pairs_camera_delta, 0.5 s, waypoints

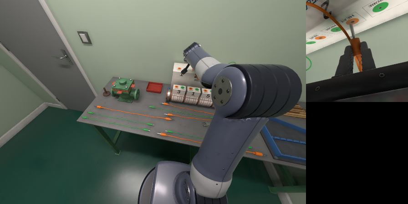R 279 -254 661, 44 -14 89, -85 -40 36, 16. Base. Head 12 48. Camera 1453, 0 -67 -74

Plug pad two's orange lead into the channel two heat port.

position x=+1 y=-3 z=+11 rotation rx=+0.0 ry=+0.0 rz=+0.0 grip=-16 | base forward=+0 left=+0 turn_left=+0.0
